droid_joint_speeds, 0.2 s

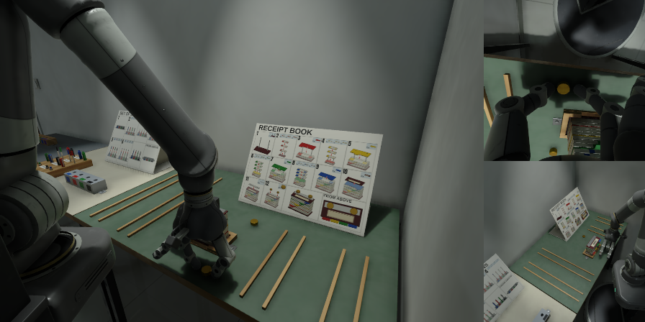R joints 79 5 5 142 -10 39 -151, 148 -307 24, 1 1 -100, 40 91 1, 34, tips 0 -30 175, 30 122 160, 0 27 178, -30 125 156. Torso joints 623. Base. Camera -286 -436 449, 93 7 -35, 7 -100 -3

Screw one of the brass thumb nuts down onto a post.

[0.00, 0.00, 0.00, 0.00, 0.00, 0.00, 0.00, 0.78, 0.000, 0.000, 0.000, 0.000, -0.007, 0.003, 0.000, 0.000, 0.000, 0.000, 0.000, 0.000, 0.000, 0.000, 0.000, 0.00]
